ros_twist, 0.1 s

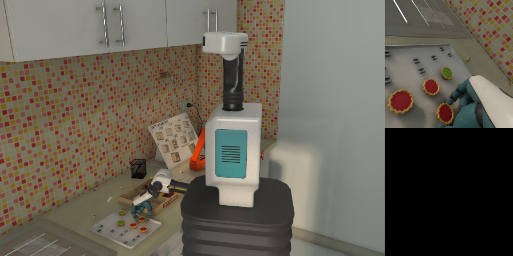R 419 -247 21, 0 1 -100, 99 15 0, 19, tips 15 22 124, 15 70 125, 7 43 71, -10 40 63, -21 39 57. Base. Camera -94 1020 860, 20 -94 -29, -98 -20 -2

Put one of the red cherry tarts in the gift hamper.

twist: {linear: {x: 0.003, y: 0.005, z: 0.017}, angular: {x: 0.00, y: 0.00, z: 0.00}}
gripper: {position: 0.005}
thumb: {thumb_x: 0.000, thumb_y: 0.000, thumb_z: 0.000}
index: {index_x: 0.000, index_y: 0.000, index_z: 0.000}
middle: {middle_x: 0.000, middle_y: 0.000, middle_z: -0.010}
ring: {ring_x: 0.000, ring_y: 0.000, ring_z: 0.000}
little: {little_x: -0.010, little_y: 0.010, little_z: -0.008}
cmd_vel: {linear: {x: 0.000, y: 0.000}, angular: {z: 0.00}}
